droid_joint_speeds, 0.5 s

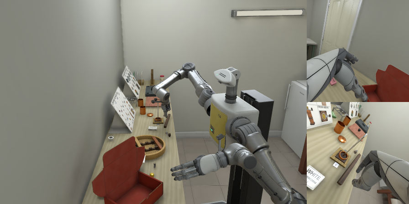R joints 104 111 -115 126 -102 104 -46, 308 -516 106, -15 6 -99, -28 -96 -2, 12, tips 15 30 134, 16 71 136, 7 47 80, -11 43 71. L joints -10 62 51 129 -112 63 -107, 479 433 309, 70 -51 -50, -69 -67 -28, 104, tips 9 10 133, 25 -112 135, 6 -113 135, -11 -113 131. Torso joints 675. Base. Camera 752 1268 948, -18 -91 -37, -98 20 -2

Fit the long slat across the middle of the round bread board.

[0.12, 0.60, -0.01, 0.32, -0.61, -0.32, -0.70, 0.89, 0.000, 0.000, 0.000, 0.000, 0.000, 0.000, 0.000, 0.000, 0.000, 0.000, 0.000, 0.000, 0.00, 0.00, 0.00, 0.00, 0.00, 0.00, 0.00, 0.00, 0.000, 0.000, 0.000, 0.000, 0.000, 0.000, 0.000, 0.000, 0.000, 0.000, 0.000, 0.000, -0.001, 0.000, 0.000, 0.000]
